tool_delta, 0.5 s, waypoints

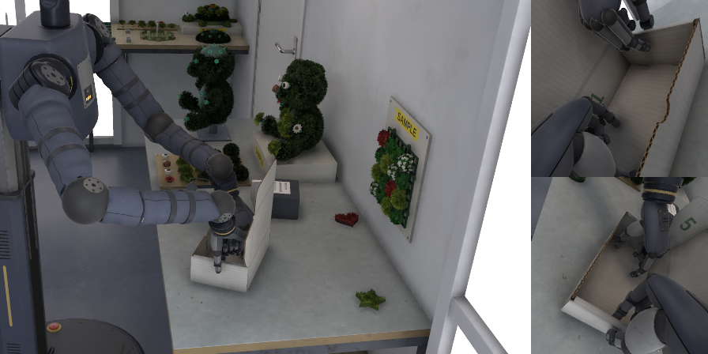R -40 977 1451, -5 99 -13, 30 14 94, 3, tips 14 30 125, 17 53 124, 7 44 66, -10 44 58, -22 41 53. L -10 1021 1602, 0 100 -1, -63 1 78, 45, tips 18 -5 124, 15 -86 126, 6 -44 74, -10 -40 66, -21 -40 59. Base. Camera 1038, 3 45 89, 100 -7 0

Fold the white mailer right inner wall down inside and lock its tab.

R485434470470501519519t501492499i498519501m500500503r500497505l500499504 L498505518498500499485t499495501i500502501m500500500r500500500l500500500 B500500500
